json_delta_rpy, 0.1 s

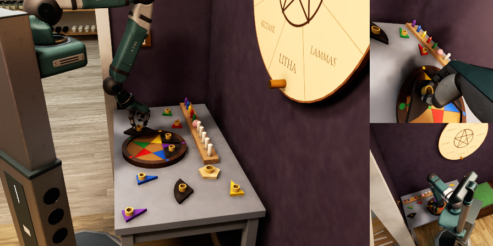R 353 -89 90, -1 9 -100, 89 -45 -5, 11, tips 15 28 124, 15 64 125, 6 45 63. Base. Camera -519 -1061 782, 68 56 -46, 64 -77 1

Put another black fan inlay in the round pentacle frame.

{"arm": {"position": {"x": -13.5, "y": -23.9, "z": -0.3}, "rotation": {"roll": -0.5, "pitch": 0.4, "yaw": -4.3}, "grip": 0.00}}
